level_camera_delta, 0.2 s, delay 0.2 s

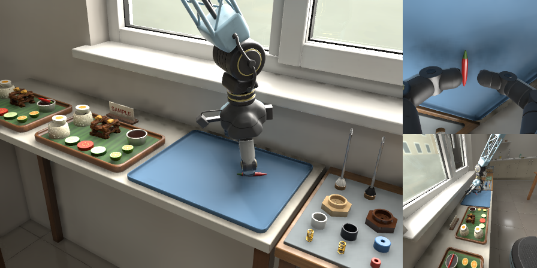R 114 499 829, 13 98 13, -4 -13 99, 18, tips 0 -22 157, 30 123 159, 0 20 161, -30 122 159. Camera 1336, 1 45 89, 100 -2 0

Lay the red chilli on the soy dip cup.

R503500497501526514501i500503498m500499500r500503497
